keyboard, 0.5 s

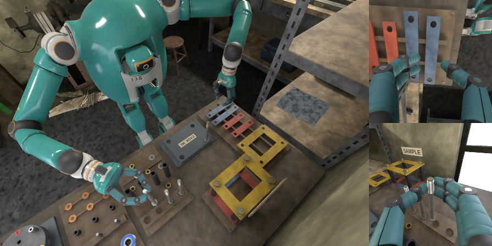R -138 519 147, 92 19 -33, -34 1 -94, 6, tips 0 -12 146, 12 11 146, -12 12 147. L 150 626 603, -9 99 -12, -62 4 78, 36, tips 0 27 146, 12 -26 147, -12 -26 147. Base. Camera 705, -4 80 60, 100 5 0

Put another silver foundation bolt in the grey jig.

R> d16 r46 w84 q20 x6 L> x1
